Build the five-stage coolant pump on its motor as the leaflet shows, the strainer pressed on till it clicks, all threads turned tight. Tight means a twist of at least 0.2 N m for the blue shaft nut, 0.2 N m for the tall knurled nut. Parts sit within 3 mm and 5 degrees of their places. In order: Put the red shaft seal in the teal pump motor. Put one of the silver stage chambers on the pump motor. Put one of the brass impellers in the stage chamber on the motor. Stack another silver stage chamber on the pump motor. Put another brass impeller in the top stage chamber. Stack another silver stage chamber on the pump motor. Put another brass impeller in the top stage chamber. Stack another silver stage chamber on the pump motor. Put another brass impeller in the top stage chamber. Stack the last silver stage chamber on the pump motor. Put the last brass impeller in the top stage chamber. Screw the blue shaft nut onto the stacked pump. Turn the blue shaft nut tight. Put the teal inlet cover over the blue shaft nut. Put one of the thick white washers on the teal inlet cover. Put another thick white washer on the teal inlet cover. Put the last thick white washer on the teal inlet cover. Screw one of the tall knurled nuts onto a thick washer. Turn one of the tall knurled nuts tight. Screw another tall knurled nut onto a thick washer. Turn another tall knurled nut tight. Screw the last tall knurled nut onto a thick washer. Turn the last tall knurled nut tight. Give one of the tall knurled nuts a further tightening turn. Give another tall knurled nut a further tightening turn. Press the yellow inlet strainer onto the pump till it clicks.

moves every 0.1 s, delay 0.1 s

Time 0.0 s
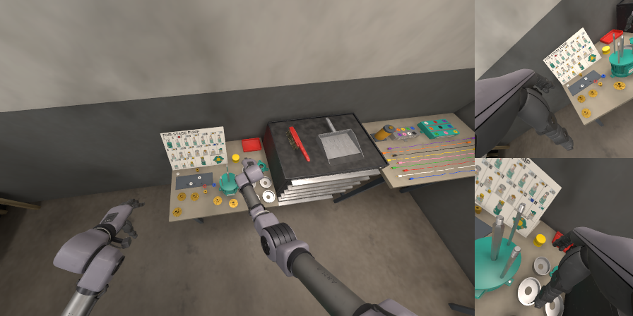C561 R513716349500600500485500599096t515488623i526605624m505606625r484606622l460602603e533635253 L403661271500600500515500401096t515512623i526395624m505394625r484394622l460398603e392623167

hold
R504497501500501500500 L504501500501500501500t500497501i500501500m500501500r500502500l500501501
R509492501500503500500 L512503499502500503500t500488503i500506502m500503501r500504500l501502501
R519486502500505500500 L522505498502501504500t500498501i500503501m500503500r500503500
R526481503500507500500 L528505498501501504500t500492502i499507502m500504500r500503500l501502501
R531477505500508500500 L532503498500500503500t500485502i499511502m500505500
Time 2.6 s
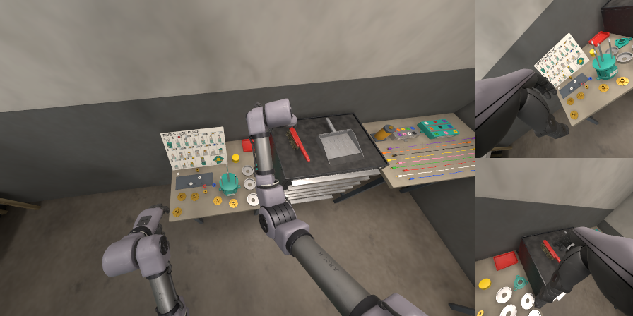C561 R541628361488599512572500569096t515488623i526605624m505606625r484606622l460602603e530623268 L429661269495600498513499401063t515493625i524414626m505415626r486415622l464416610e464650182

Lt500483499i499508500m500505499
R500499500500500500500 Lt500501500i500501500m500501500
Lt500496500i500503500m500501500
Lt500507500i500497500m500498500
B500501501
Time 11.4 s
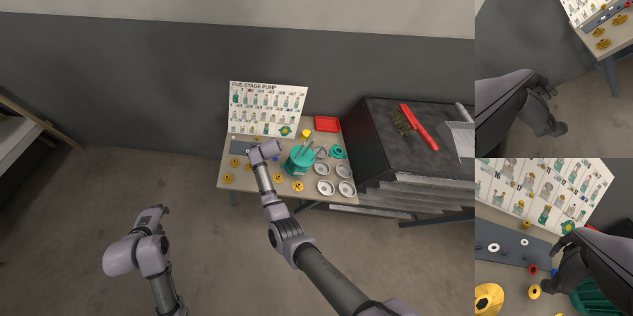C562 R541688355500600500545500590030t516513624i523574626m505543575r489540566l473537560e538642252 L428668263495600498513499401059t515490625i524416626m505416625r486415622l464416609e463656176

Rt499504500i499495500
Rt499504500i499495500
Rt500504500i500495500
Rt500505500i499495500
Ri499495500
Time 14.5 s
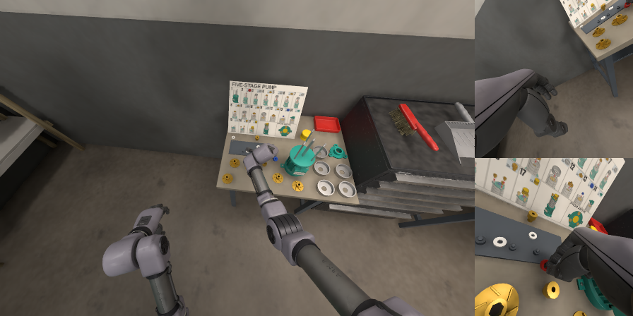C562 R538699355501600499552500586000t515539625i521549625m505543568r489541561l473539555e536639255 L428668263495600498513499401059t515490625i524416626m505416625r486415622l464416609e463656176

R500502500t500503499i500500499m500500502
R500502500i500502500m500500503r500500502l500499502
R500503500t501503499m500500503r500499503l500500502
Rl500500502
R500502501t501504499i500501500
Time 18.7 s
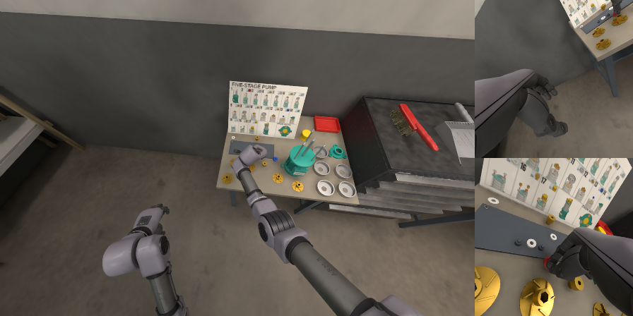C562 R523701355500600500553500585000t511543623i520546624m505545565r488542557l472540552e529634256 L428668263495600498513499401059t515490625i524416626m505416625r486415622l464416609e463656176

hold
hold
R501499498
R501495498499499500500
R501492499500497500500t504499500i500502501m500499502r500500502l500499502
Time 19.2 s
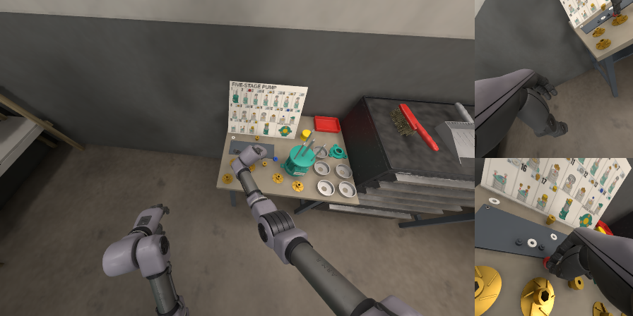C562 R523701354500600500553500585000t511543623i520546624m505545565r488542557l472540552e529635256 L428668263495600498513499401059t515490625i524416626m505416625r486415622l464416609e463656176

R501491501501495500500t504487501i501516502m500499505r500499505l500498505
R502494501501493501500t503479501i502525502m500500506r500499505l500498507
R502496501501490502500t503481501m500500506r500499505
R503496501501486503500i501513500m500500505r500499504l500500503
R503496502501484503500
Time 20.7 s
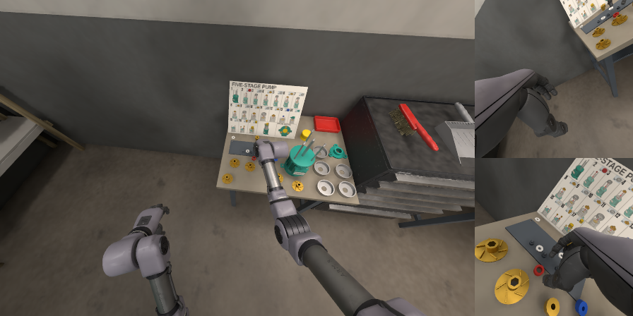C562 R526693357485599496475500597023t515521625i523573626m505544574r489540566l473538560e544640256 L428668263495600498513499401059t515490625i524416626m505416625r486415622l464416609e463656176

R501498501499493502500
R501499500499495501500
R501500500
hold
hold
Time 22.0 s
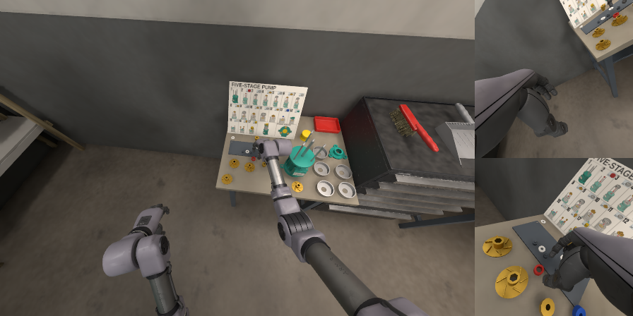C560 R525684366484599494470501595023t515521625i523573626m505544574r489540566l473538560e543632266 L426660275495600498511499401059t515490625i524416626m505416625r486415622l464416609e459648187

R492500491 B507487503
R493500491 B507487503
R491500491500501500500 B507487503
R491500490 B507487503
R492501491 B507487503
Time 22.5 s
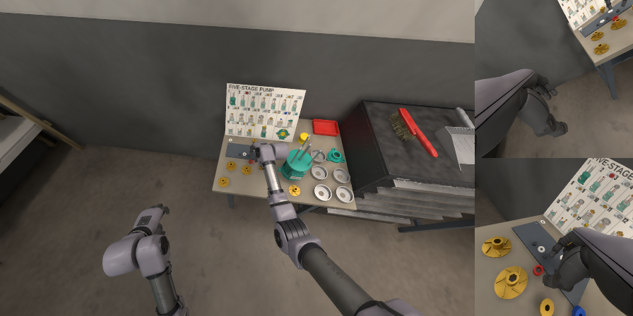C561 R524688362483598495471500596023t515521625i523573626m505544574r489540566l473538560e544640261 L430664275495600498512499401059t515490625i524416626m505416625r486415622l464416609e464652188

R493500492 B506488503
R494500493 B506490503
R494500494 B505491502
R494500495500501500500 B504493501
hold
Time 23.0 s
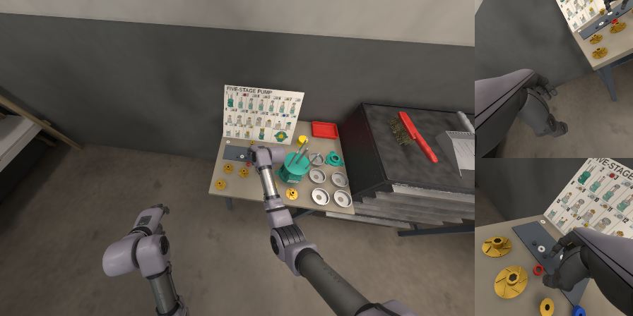C561 R517692354483598495471500596023t515521625i523573626m505544574r489540566l473538560e537645253 L426668271495600498512499401059t515490625i524416626m505416625r486415622l464416609e461656183

R499501498 B501499501
hold
hold
hold
hold
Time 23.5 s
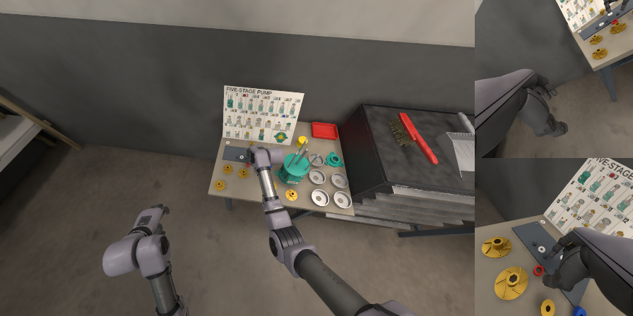C561 R519688352483598495472500596023t515521625i523573626m505544574r489540566l473538560e539641251 L429664269495600498512499401059t515490625i524416626m505416625r486415622l464416609e463652182

hold
hold
R500500501500497500500
R499500501500494500500
R499499501500491500500
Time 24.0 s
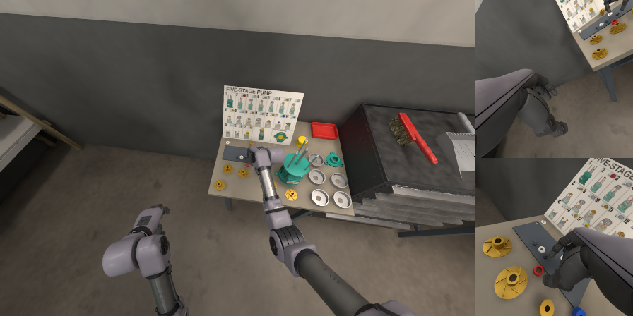C561 R519688352484598494468500595023t515521625i523573626m505544574r489540566l473538560e540640252 L429664269495600498512499401059t515490625i524416626m505416625r486415622l464416609e463652182

R499499501500488500500
R499499503500485500500
R499499503500483500500
R498499503500481500500
R498499503500481500500
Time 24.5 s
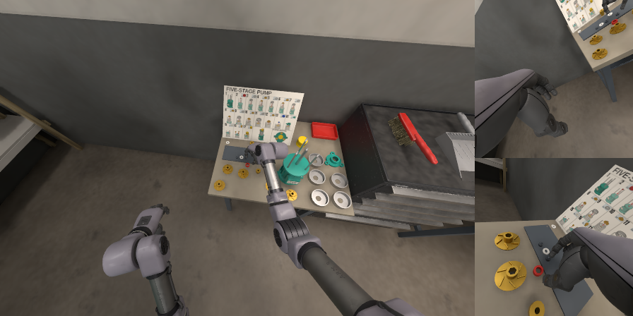C561 R518688353486599490443500582023t515521625i523573626m505544574r489540566l473538560e544637259 L429664269495600498512499401059t515490625i524416626m505416625r486415622l464416609e463652182

R498499503500481501500
R498499503500481501500
R498499503500482500500
R498498502500484500500
R498499502500487500500
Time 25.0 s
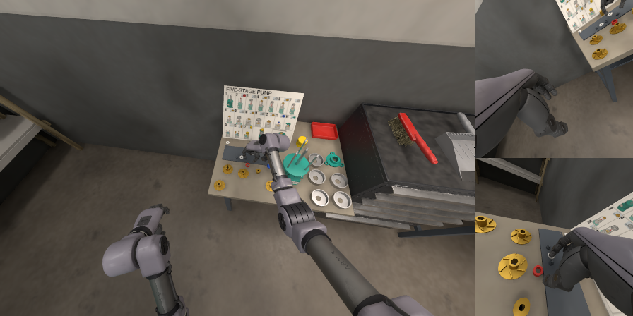C561 R517688354490599486421500561023t515521625i523573626m505544574r489540566l473538560e546631268 L429664269495600498512499401059t515490625i524416626m505416625r486415622l464416609e463652182

R499500501500489500500
R500500501500492500500
R500500501500495500500
hold
R500500500
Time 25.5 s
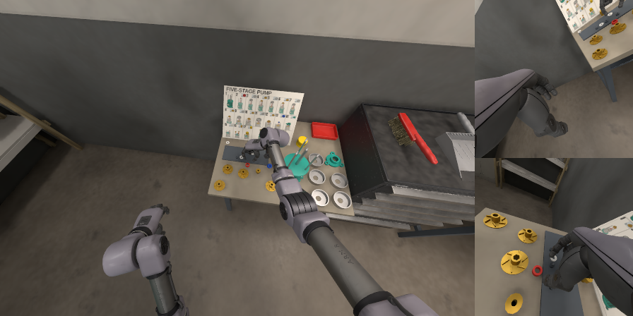C561 R517687355492599485412500548023t515521625i523573626m505544574r489540566l473538560e547624274 L429664269495600498512499401059t515490625i524416626m505416625r486415622l464416609e463652182

hold
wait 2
R498505497
R497510494
R496515493
R496517494
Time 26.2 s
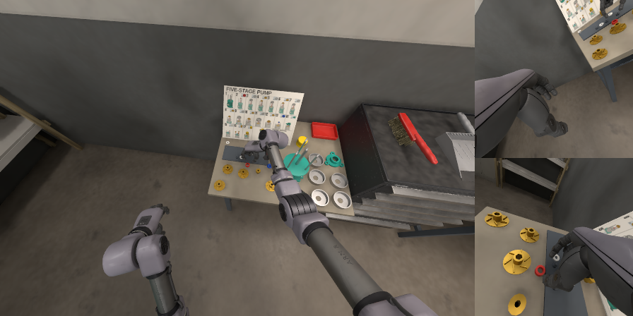C561 R516691353492599485412500548023t515521625i523573626m505544574r489540566l473538560e546625273 L429664269495600498512499401059t515490625i524416626m505416625r486415622l464416609e463652182

R497517496499499500500
R499515498t500504500i500497500
R500511499t500507500i499493500
R500509499t500507500i499490500
Rt500506500i500493500
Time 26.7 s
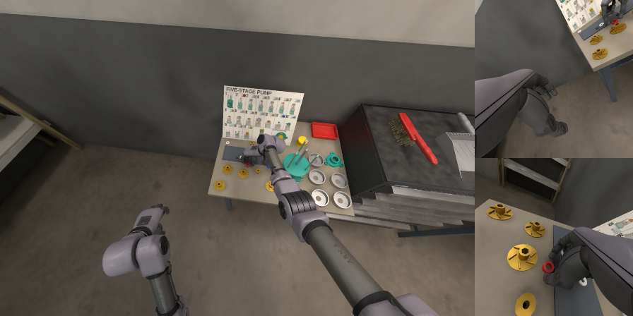C561 R515698352492598484412500547013t515527625i522566626m505544574r489540566l473538560e546623276 L429664269495600498512499401059t515490625i524416626m505416625r486415622l464416609e463652182

Rt500505500i500494500
Rt500504499i500495499
Rt500508498i499490497m500500498r500500498l500500498
Rt501512496i499487495m500500497r500500497
Rm500500497r500500497l500500497
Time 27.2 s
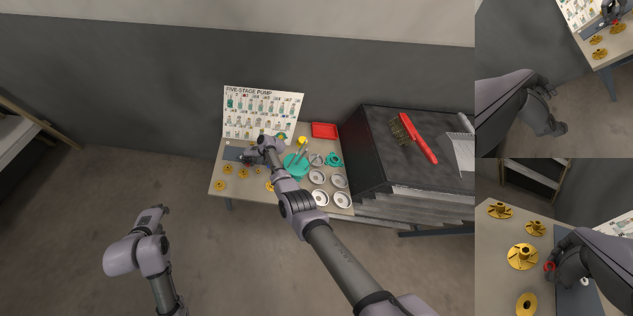C561 R515699352492598484412500547008t514530624i522561626m505544572r489540564l473538558e545622276 L429664269495600498512499401059t515490625i524416626m505416625r486415622l464416609e463652182

Rt503513496i499488495m500500497r500500497
Rt503514496i499487495m500500497r500500497l500500498
Rm500500497r500500497l500500498
R499493500m500500497r500501497l500500498
R499486499500501500500
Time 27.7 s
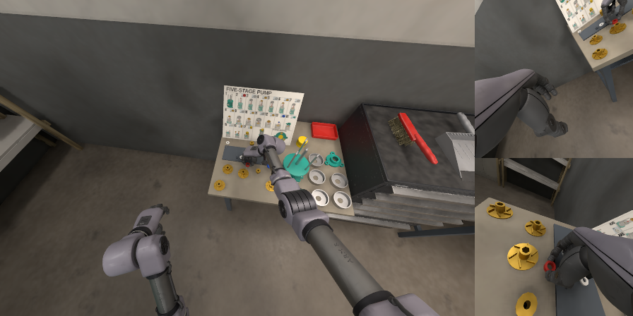C561 R515698352492598484412500547007t514530624i522561625m505544568r489540559l473538555e545623275 L429664269495600498512499401059t515490625i524416626m505416625r486415622l464416609e463652182

R500480499500503500500t504514496m500500497r500501498l500501498
R502475498500505500500
R505469498500509500500m500500497r500501498l500501498
R509466497500512500500
R511466496500513500500
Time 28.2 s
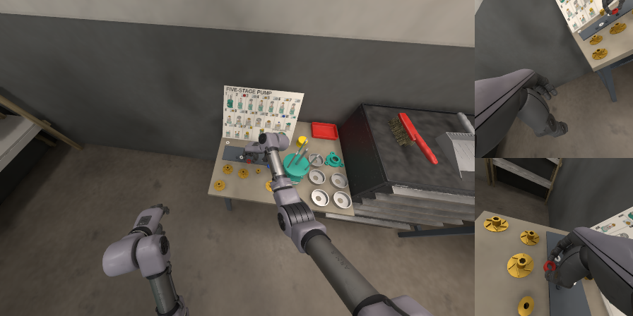C561 R517683351490598486419500558008t515530624i522561625m505544564r488542556l473539552e546633266 L429664269495600498512499401059t515490625i524416626m505416625r486415622l464416609e463652182

R512468496500513500500m500501499r500501499l500501499
R511473497500512500500
R511478497499510500500
R514478496499510500500
R518475496500512500500
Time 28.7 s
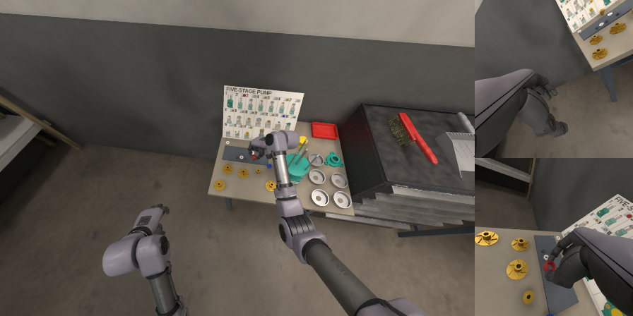C561 R523669349487598488433500574008t515530624i522561625m505545563r488543555l472540551e548638260 L429664269495600498512499401059t515490625i524416626m505416625r486415622l464416609e463652182

R523471494500515500500
R527467492500517500500
R530464491500518500500
R531462492499519500500
R530462492499519500500
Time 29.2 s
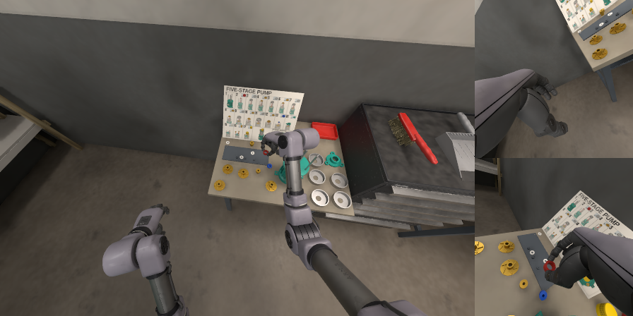C561 R536653345484598493456500590008t515530624i522561625m505545563r488543555l472540551e553641256 L429664269495600498512499401059t515490625i524416626m505416625r486415622l464416609e463652182

R529463492500519500500
R530462491500519500500
R529464492499518500500
R526469493499516500500
R524474494500514500500
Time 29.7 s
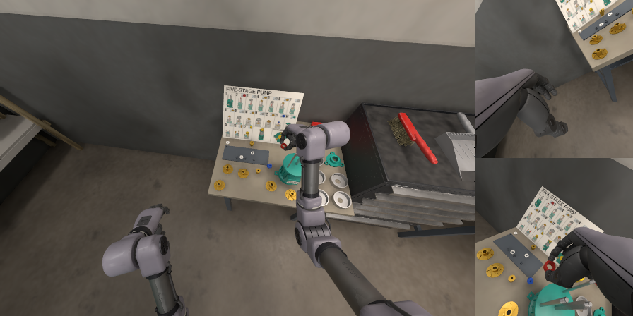C561 R552632341482598499492500600008t515530624i522561625m505545563r488543555l472540551e562640258 L429664269495600498512499401059t515490625i524416626m505416625r486415622l464416609e463652182

R520481494500512500500
R519487495499510499500
R521492494499509499500
R524496493500510500500
R526499492500510500500
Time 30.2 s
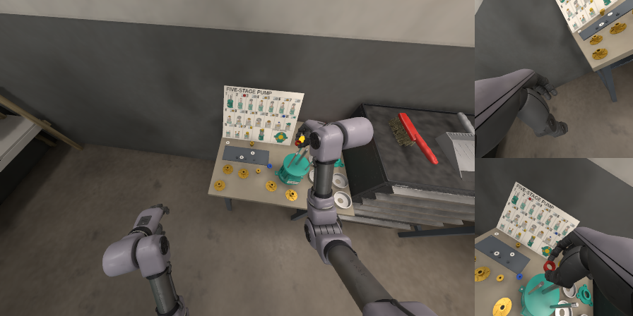C561 R564626338482598502512500599008t515530624i522561625m505545563r488543555l472540551e571639258 L429664269495600498512499401059t515490625i524416626m505416625r486415622l464416609e463652182

R524500493500509500500
R518499495500507500500
R512500497500505500500
R506500498
hold
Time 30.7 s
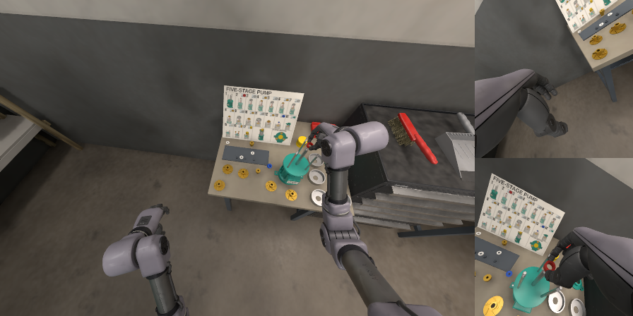C561 R572626335483598504523500597008t515530624i522561625m505545563r488543555l472540551e581638255 L429664269495600498512499401059t515490625i524416626m505416625r486415622l464416609e463652182

R500500500
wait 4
R500501501
R500503501
R499505501
R499506501
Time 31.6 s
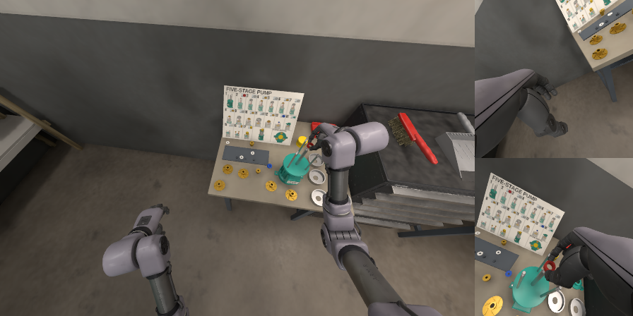C561 R572626336483598504523500597008t515530624i522561625m505545563r488543555l472540551e580639254 L429664269495600498512499401059t515490625i524416626m505416625r486415622l464416609e463652182

R499506501
R500505500
R500505500
R500505500
R500505500
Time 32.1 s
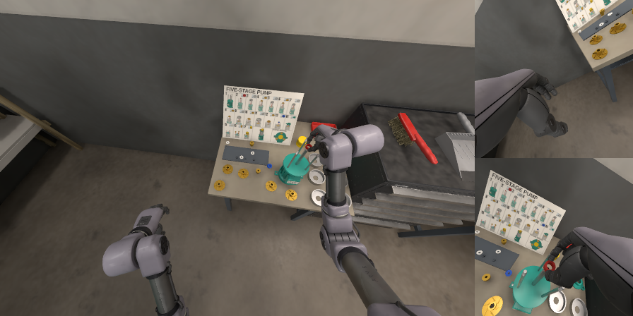C561 R572629336483598504523500597008t515530624i522561625m505545563r488543555l472540551e580640253 L429664269495600498512499401059t515490625i524416626m505416625r486415622l464416609e463652182

R500505500
R500505500500501500500
R500505500
R500505500
R500505500
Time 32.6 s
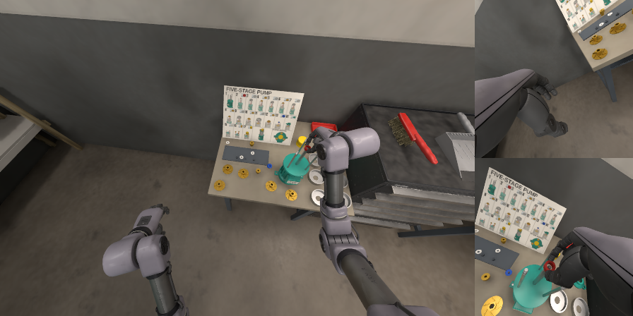C561 R572632336483598504524500597008t515530624i522561625m505545563r488543555l472540551e580641251 L429664269495600498512499401059t515490625i524416626m505416625r486415622l464416609e463652182

R500505500
R500505500
R500505500
R500505500
R500504500
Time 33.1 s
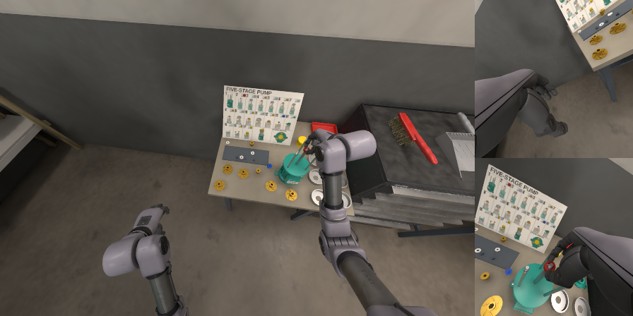C561 R572635336483598504524500597008t515530624i522561625m505545563r488543555l472540551e579642250 L429664269495600498512499401059t515490625i524416626m505416625r486415622l464416609e463652182

Rt505514496
hold
hold
R500503500500500501500
R500506500501500502500
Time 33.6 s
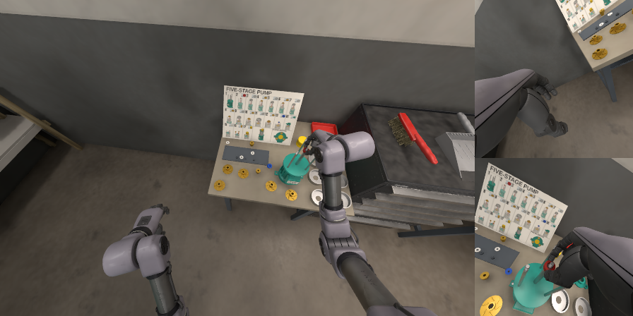C561 R572636336483598504524500597008t516530624i522561625m505545563r488543555l472540551e580642249 L429664269495600498512499401059t515490625i524416626m505416625r486415622l464416609e463652182

R501506500502500504500
R501507499502500506500t502514496i499488496
R502508499503500510500
R502510499504500512500
R502511499504500513500
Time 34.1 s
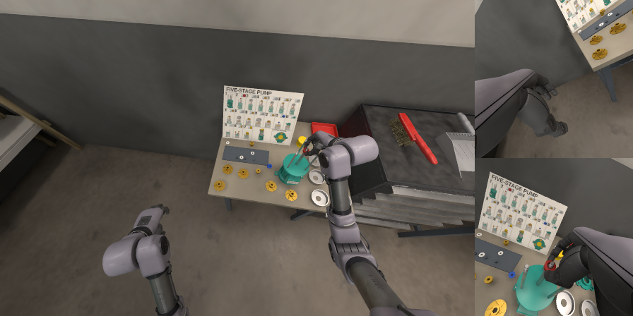C561 R572637336471595509523498597009t516529624i522560625m505545563r488543555l472540551e592641242 L429664269495600498512499401059t515490625i524416626m505416625r486415622l464416609e463652182

R501511499505499514500t502516495
R501507499505499515500
R502508499505500515500
R501509499505500515500
R501510499505499515500t502515496
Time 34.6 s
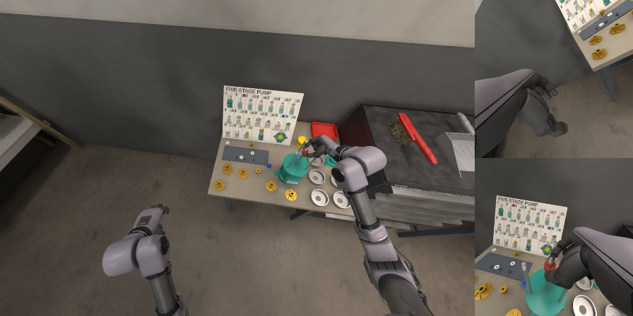C561 R572640336449584516523496597008t516529624i522560625m505545563r488543555l472540551e611634229 L429664269495600498512499401059t515490625i524416626m505416625r486415622l464416609e462652182

R501511499505499514500
R501510499505500514500
R501510499505500513500
R501506500504499511500
R501504500503499508500
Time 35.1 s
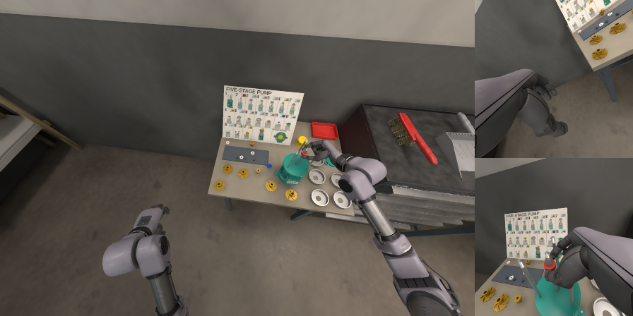C561 R573643336430568522523493597008t516530624i522561625m505545563r488543555l472540551e620628222 L429664269495600498512499401059t515490625i524416626m505416625r486415622l464416609e463652182

R500505500502500505500
R500506500
R499508500500500498500t500514496
R498510500499501495500
R499509500498501493500
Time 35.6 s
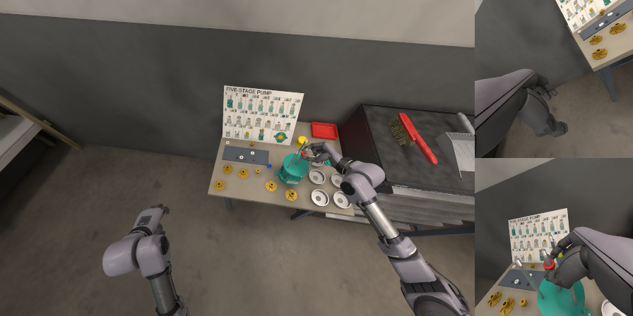C561 R573645336426563523523492597008t516530624i522561625m505545563r488543555l472540551e620628220 L429664269495600498512499401059t515490625i524416626m505416625r486415622l464416609e463652182

R499510500498501493500
R498511500498500494500
R498513500499500496500t501509498i499487496
R498516501
R498525501
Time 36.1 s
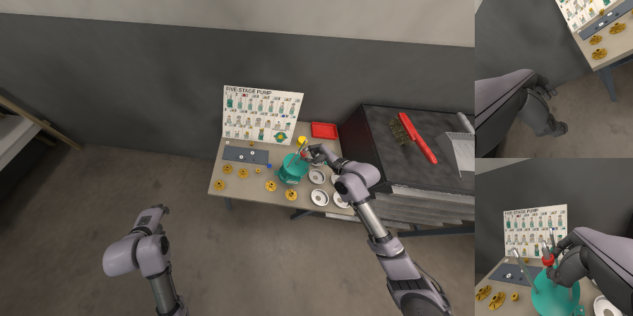C561 R573650336433571522523491597001t516535622i521558625m505545563r488543555l472540551e614633221 L429664269495600498512499401059t515490625i524416626m505416625r486415622l464416609e463652182

R497531501499500499500
R497532500t501507498i500492496
R496528500t500505499i499494497
R495521501t500503499i500496498
R495514501t501506499i500493498
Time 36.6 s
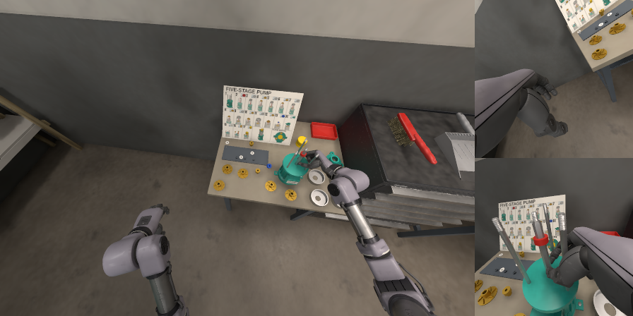C561 R573662336434572523524491597000t515536622i521556624m505545563r488543555l472540551e609638219 L429664269495600498512499401059t515490625i524416626m505416625r486415622l464416609e463652182

R496509501t501507498i499492497
Ri499491497
hold
hold
R498500500500500500500
hold
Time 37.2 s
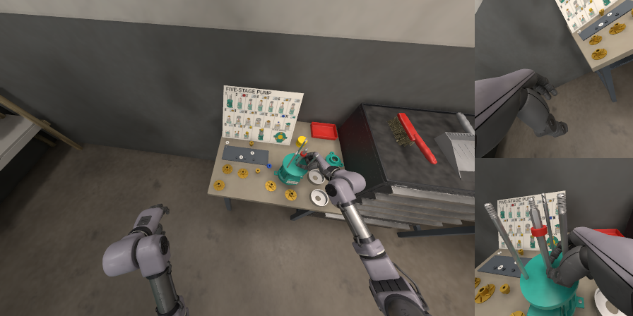C561 R573665336434572523524491597000t515536623i521556624m505545563r488543555l472540551e607639219 L429664269495600498512499401059t515490625i524416626m505416625r486415622l464416609e463652182

Rt501508498i499490496
hold
R499500500500500500500
hold
hold
